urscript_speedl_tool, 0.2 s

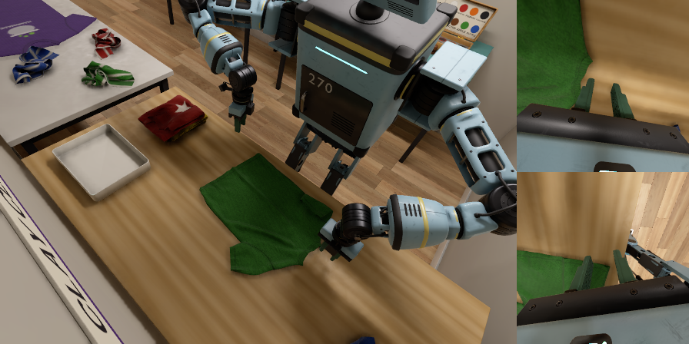R 0 724 803, 1 100 1, 39 -1 92, 36. L 293 789 335, -3 100 3, 73 5 -68, 30. Base. Camera 844, 8 78 62, 100 -10 0

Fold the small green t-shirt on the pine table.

speedl(in_tool([0.000, 0.000, 0.000, 0.00, 0.00, 0.00]), a=5) # right
rq_move(171) # right
speedl(in_tool([0.030, -0.016, -0.058, -0.10, -0.01, -0.43]), a=5) # left
rq_move(179) # left
set_base([0.000, 0.000, 0.00])
